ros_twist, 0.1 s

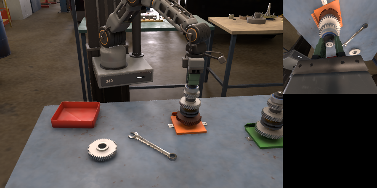R 550 234 222, 0 1 -100, 94 -33 0, 28. Base. Camera 1355 -216 636, -85 25 -47, 28 96 0

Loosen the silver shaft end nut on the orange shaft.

twist: {linear: {x: 0.000, y: 0.000, z: 0.000}, angular: {x: 0.00, y: 0.00, z: 0.00}}
gripper: {position: 0.013}
cmd_vel: {linear: {x: 0.000, y: 0.000}, angular: {z: 0.00}}
